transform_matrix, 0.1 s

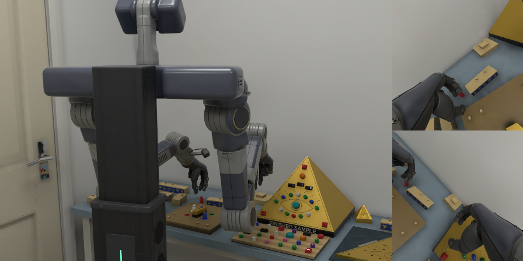R 442 -227 931, 0 0 -100, 100 0 0, 40, tips 15 19 125, 23 74 125, 7 74 125, -10 40 66, -21 39 60. L 506 7 873, 0 -2 -100, -97 25 -1, 26, tips 14 -26 125, 24 -68 126, 6 -67 125, -10 -40 66, -22 -39 59. Base. Camera -1164 -520 1423, 94 30 -18, 30 -95 -2
right matrix: 0.000 1.000 0.000 0.442 1.000 0.000 0.004 -0.227 0.004 0.000 -1.000 0.931; gripper: 0.040; thumb: 0.015 0.019 0.125; index: 0.023 0.074 0.125; middle: 0.007 0.074 0.125; ring: -0.010 0.040 0.066; little: -0.021 0.039 0.060
left matrix: -0.249 -0.968 0.002 0.506 -0.968 0.249 -0.017 0.007 0.016 -0.006 -1.000 0.873; gripper: 0.026; thumb: 0.014 -0.026 0.125; index: 0.024 -0.068 0.126; middle: 0.006 -0.067 0.125; ring: -0.010 -0.040 0.066; little: -0.022 -0.039 0.059
base: 0.000 0.000 0.000

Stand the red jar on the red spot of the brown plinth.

right middle: 0.007 0.074 0.126; little: -0.022 0.039 0.059
left matrix: -0.248 -0.969 0.003 0.539 -0.969 0.248 -0.007 0.011 0.006 -0.005 -1.000 0.862; thumb: 0.015 -0.026 0.125; ring: -0.010 -0.040 0.065; little: -0.022 -0.039 0.060
